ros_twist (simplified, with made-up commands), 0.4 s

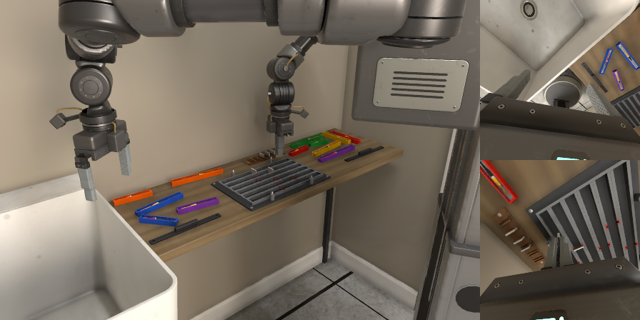R 401 -472 60, 1 0 -100, -65 76 -1, 3. L 608 177 225, 0 0 -100, 0 -100 0, 110. Base. Camera 99 782 597, 31 -86 -41, -94 -33 -2

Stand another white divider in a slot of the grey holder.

right_twist: {linear: {x: -0.033, y: 0.113, z: 0.000}, angular: {x: 0.03, y: 0.06, z: 1.19}}
right_gripper: {position: 0.000}
left_twist: {linear: {x: 0.000, y: 0.000, z: 0.000}, angular: {x: 0.00, y: 0.00, z: 0.00}}
left_gripper: {position: 0.110}
cmd_vel: {linear: {x: 0.000, y: 0.000}, angular: {z: 0.000}}
